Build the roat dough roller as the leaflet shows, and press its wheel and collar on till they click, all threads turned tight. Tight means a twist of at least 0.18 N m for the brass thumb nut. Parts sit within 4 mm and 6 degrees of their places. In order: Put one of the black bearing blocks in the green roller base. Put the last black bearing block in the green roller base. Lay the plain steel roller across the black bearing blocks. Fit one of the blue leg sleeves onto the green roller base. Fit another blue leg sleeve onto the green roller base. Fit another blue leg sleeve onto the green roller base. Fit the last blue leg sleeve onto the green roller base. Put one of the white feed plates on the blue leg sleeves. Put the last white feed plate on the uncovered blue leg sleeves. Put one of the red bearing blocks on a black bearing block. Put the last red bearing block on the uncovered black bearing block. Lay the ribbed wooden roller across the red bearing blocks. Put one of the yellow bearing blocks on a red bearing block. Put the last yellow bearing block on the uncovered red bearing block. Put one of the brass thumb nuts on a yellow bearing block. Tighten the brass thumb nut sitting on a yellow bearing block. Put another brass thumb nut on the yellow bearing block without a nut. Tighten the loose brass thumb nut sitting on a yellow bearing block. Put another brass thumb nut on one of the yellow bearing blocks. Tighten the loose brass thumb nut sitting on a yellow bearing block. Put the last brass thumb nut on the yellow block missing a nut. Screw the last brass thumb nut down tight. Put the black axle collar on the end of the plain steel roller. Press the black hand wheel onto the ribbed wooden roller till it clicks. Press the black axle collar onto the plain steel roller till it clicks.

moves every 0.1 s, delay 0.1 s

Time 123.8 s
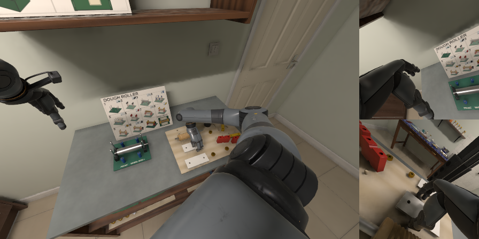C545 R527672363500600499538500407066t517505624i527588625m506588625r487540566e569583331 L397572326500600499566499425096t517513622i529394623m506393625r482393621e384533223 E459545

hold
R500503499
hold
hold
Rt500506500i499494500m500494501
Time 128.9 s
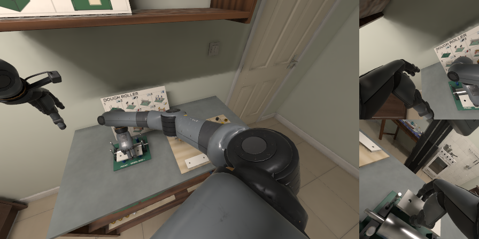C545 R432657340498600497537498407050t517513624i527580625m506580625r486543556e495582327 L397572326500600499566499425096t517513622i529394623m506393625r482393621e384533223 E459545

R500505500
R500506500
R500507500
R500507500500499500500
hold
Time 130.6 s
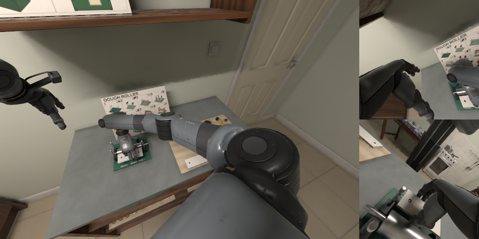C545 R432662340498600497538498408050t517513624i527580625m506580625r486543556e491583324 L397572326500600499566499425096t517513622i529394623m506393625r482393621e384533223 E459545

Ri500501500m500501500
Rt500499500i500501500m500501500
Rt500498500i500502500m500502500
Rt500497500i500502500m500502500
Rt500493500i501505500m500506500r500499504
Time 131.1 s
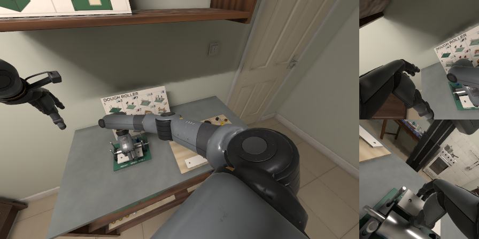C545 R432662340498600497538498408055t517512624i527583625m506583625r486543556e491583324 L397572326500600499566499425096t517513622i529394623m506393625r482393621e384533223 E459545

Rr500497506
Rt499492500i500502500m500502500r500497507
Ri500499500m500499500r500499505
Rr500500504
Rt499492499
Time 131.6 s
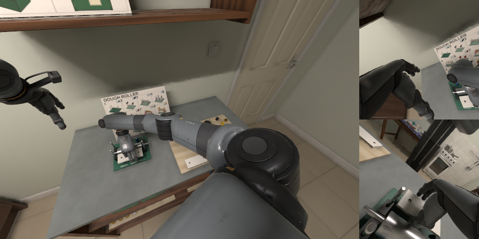C545 R432662340498600497538498408060t517510624i527586625m506587625r487540564e491583324 L397572326500600499566499425096t517513622i529394623m506393625r482393621e384533224 E459545

Rr500500502
hold
Rt499492500
R500497501t499485499i500505500m500505500
R500488500t499484499
R500475501t499484499e516491517
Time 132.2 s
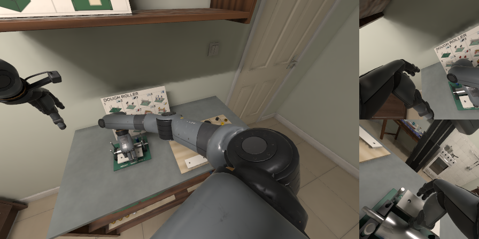C545 R432661340498600497538498408067t517505624i527589625m506589625r487540567e491583325 L397572326500600499566499425096t517513622i529394623m506393625r482393621e384533224 E459545

R500461500t500495500
R506451499t500505501
R515450498t500508501
R531460498t500507500
R549479497500501499500e558496523
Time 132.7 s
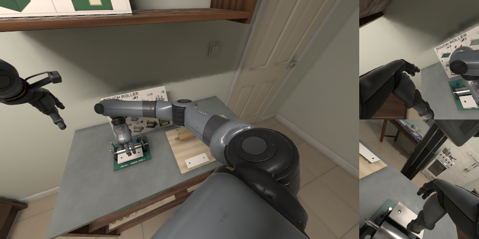C545 R436638340497600498539499408074t516500624i528591625m506591625r487540567e504578336 L397572326500600499566499425096t517513622i529394623m506393625r482393621e384533223 E459545

R562495496
R566504496
R565508495499501499500
R564512494
R563515495
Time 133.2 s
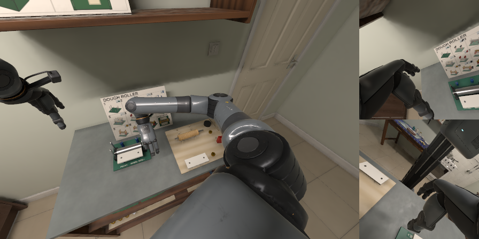C545 R468637338497600499537500407072t517503623i528591625m506591625r487540567e538576343 L397572326500600499566499425096t517513622i529394623m506393625r482393621e384533223 E459545

R563516496500501499500
R563517496e550481489
R563517495500500498500e545477487
R561518495
R558520495500501499500
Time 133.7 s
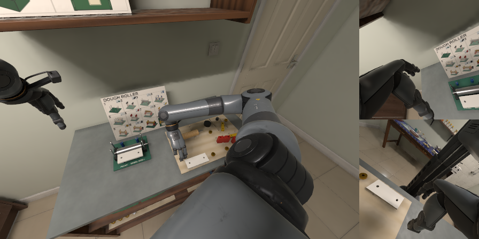C545 R503646336499600500536500407072t517503623i528591625m506591625r487540567e567568337 L397572326500600499566499425096t517513622i529394623m506393625r482393621e384533223 E459545

R548526496
R532536498
R516536499
R505526500
R501515500
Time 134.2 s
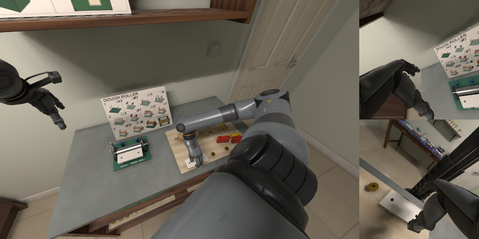C545 R521663334500600499535500407072t517503623i528591625m506591625r487540567e578565332 L397572326500600499566499425096t517513622i529394623m506393625r482393621e384533223 E459545

R500507499
R500502499
hold
hold
hold
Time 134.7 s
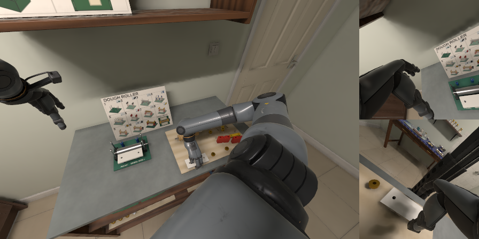C545 R521666334500600500536500407072t517503623i528591625m506591625r487540567e577568332 L397572326500600499566499425096t517513622i529394623m506393625r482393621e384533223 E459545

R499506501501500500500
R499512501
R499515500
R499514500
R500512500
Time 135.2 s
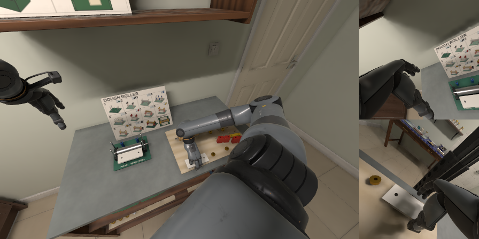C545 R521671334500600500535500406072t517503623i528591625m506591625r487540567e576571332 L397572326500600499566499425096t517513622i529394623m506393625r482393621e384533223 E459545

R500508500
R500504499
hold
hold
hold
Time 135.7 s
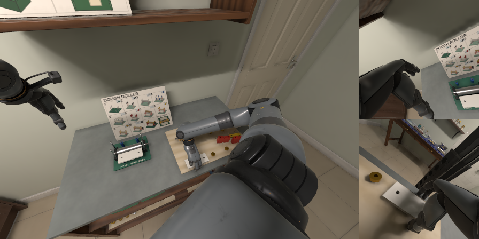C545 R521673335500600501535501406073t517502623i528591625m506591625r487540567e575574332 L397572326500600499566499425096t517513622i529394623m506393625r482393621e384533223 E459545

Rt500505501i500497500m500497500
Rt500511501i499491500m500492500
Rt500514500i499488500m500488500
Rt500512500i499488500m500488500
Rt500511500i500500499m500500499
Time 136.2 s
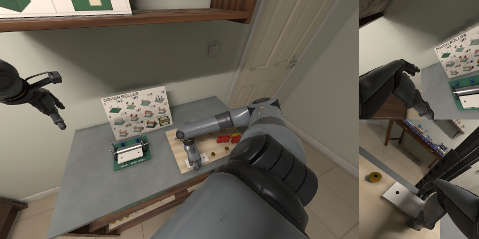C545 R521673334500600501535501407059t517508624i527582625m506586625r487540567e576574332 L397572326500600499566499425096t517513622i529394623m506393625r482393621e384533223 E459545

Rt501504500i500498500m500497499
Rt501516498i499492499m500491498r500500498
Rt502527495i499484498m500484497r500500497
Rt503531494i499482498m500482496r500500497
Rt503531493i498480497m500480495r500500497
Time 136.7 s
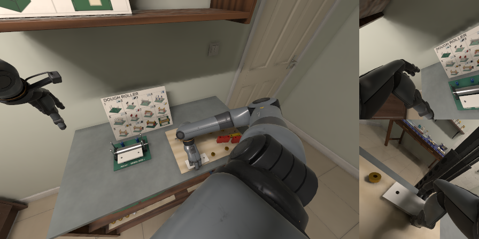C545 R521673334500600501536501407051t516515623i527582624m506584625r487540564e576574332 L397572326500600499566499425096t517513622i529394623m506393625r482393621e384533224 E459545

Rr500500497
Rt504530493i498479497r500500497
Rr500500497
R500501503
R500494502500500500500r500501497
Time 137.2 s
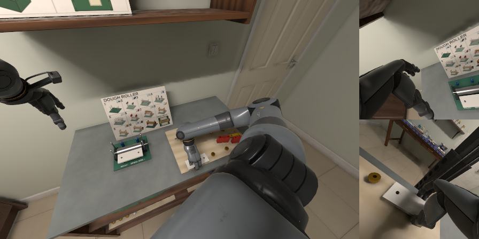C545 R521673334500600501536501407050t516516623i527582625m506584625r487540560e576574332 L397572326500600500566500425096t517513622i529394623m506393625r482393621e384533224 E459545

R499483501
R499467500
R498455500500502500500t504532492i498481497m500484497r500501499
R488453503500511500500
R477459507500522500500
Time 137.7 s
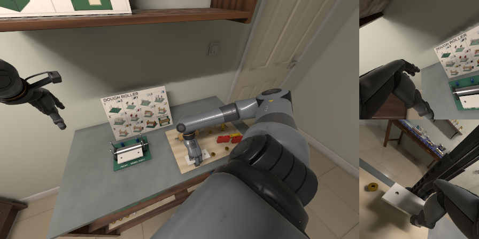C545 R520658334499600502533502406050t516515623i527581625m506582624r487542557e579565331 L397572326500600499566499425096t517513622i529394623m506393625r482393621e384533223 E459545

R467471511499530500500e496489504
R462483514499535500500e493497505
R460489514499537500500
R460489513500537500500
R460489513500537501500
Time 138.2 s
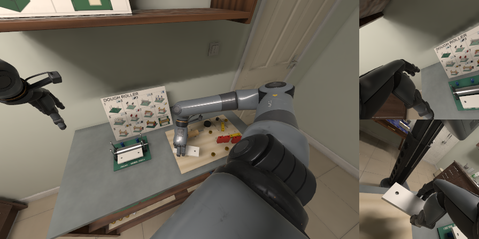C546 R499645341501600501467501406050t516515623i527581625m506582624r487542557e577560333 L397572326500600499566499425096t517513622i529394623m506393625r482393621e384533223 E459545

R460489513500537501500
R460490514500537501500
R459492515500537501500
R459493514501537500500
R459493513501537500500
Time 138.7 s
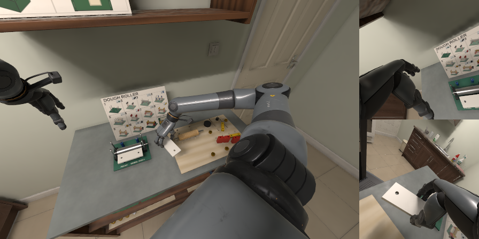C545 R480640348501600500418501443050t516515623i527581625m506582624r487542557e575561334 L397572326500600499566499425096t517513622i529394623m506393625r482393621e384533223 E459545

R459492513501537501500
R458492513501537502500
R458493513501536501500
R458495513500536501500
R458497514501537501500
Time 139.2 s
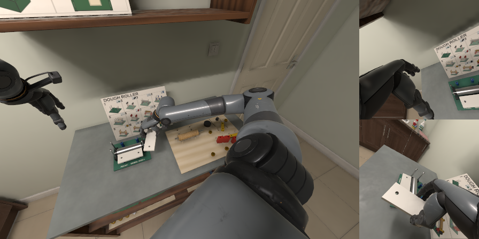C545 R458636356502600500400502509050t516515623i527581625m506582624r487542557e568567337 L397572326500600499566499425096t517513622i529394623m506393625r482393621e384533223 E459545

R458498514502537501500
R458499514502537501500e455536501
R457500513501538501500e448530500
R457501513501537500500
R459504513501536500500
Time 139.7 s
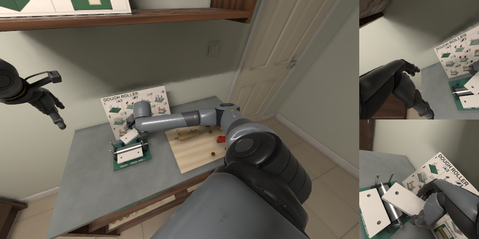C545 R435634364500600499430501571050t516515623i527581625m506582624r487542557e547585339 L397572326500600499566499425096t517513622i529394623m506393625r482393621e384533223 E459545

R465517511502531500500
R473531508502523500500
R485541504501513500500
R496542501501505500500e488511489
R501534499
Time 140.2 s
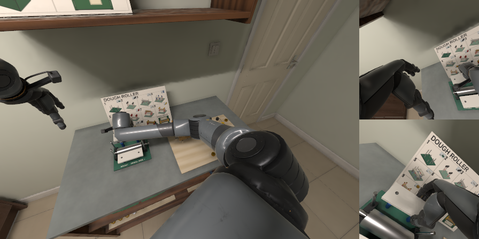C545 R422648369500600499466501594050t516515623i527581625m506582624r487542557e522594333 L397572326500600499566499425096t517513622i529394623m506393625r482393621e384533223 E459545

R501521499
R500511499
R500505500
hold
hold
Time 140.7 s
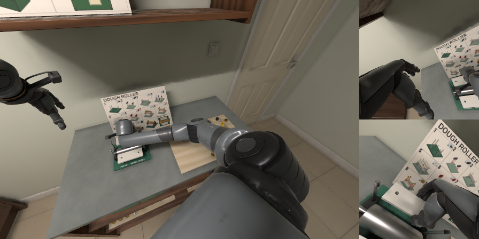C545 R422657369500600500466500594050t516515623i527581625m506582624r487542557e520597330 L397572326500600499566499425096t517513622i529394623m506393625r482393621e384533223 E459545

hold
R501500499499502502500
R502500498498503503500
R502502499499502502500
R501504500500501501500
R500505500
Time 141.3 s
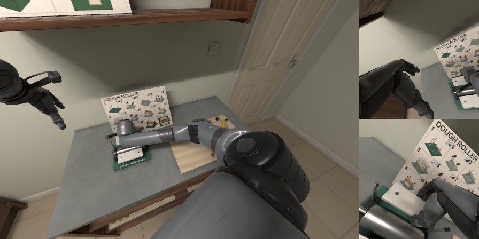C545 R422657368497600498469501595050t516515623i527581625m506582624r487542557e521598330 L397572326500600499566499425096t517513622i529394623m506393625r482393621e384533223 E459545

R500506500
R500507499
R500507499
hold
R500501500t505532492r500501500
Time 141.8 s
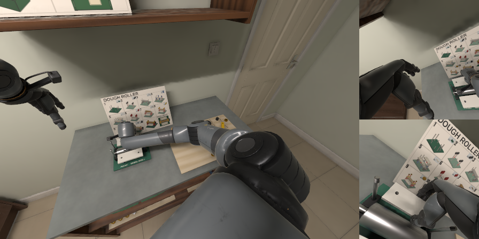C545 R422661368497600499469500595050t516515623i527581625m506582624r487542557e520599329 L397572326500600499566499425096t517513622i529394623m506393625r482393621e384533223 E459545

hold
hold
R500501500
R500502500
hold
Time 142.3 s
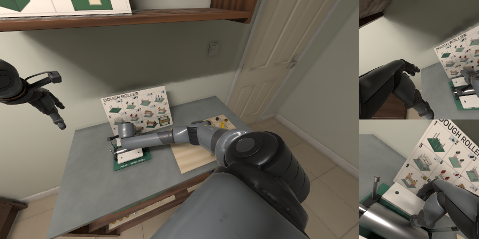C545 R422662368497600499469500595050t517515624i527581625m506581625r486543557e520599328 L397572326500600499566499425096t517513622i529394623m506393625r482393621e384533223 E459545

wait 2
Rt502517498i499490499m500492499
Rt500501500i500500501m500499500
Rt500499500i500501500m500501500
Rt500499500i500501500m500501500
Rt500498500i500502500m500502500
R501501499t500497500i500502500m500502500
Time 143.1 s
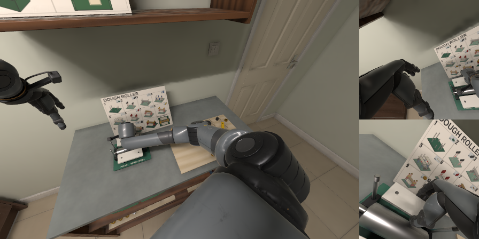C545 R422662368497600499469500595054t517513624i527583625m506583625r486543557e520599328 L397572326500600499566499425096t517513622i529394623m506393625r482393621e384533223 E459545

Rt500492500i501505500m500505500r500499504
Rt500491500r500499505
Ri500501500m500502500r500499505
R500501499t499491500i500498500m500499500r500499505
Rm500497500r500499504
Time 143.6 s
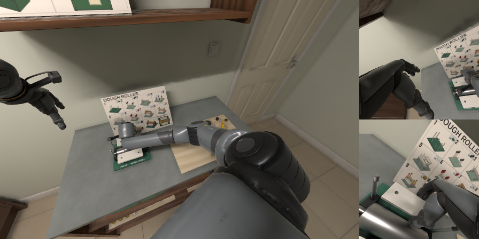C545 R422662368497600499469500595060t518511624i527588625m506588625r487542562e520599328 L397572326500600499566499425096t517513622i529394623m506393625r482393621e384533223 E459545

Rr500499503
Rt498491499r500499502
hold
Rt498490499
R500497498t498490499
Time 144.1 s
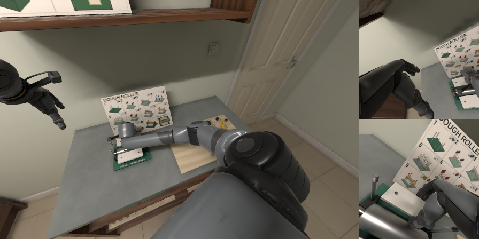C545 R422662368497600499469500595059t517510624i527586625m506586625r487540566e520599328 L397572326500600499566499425096t517513622i529394623m506393625r482393621e384533223 E459545

R500490499t498490499
R501478500t498491499
R501464501t500499500e506488511
R500455500t501505501
R500453500t501507501
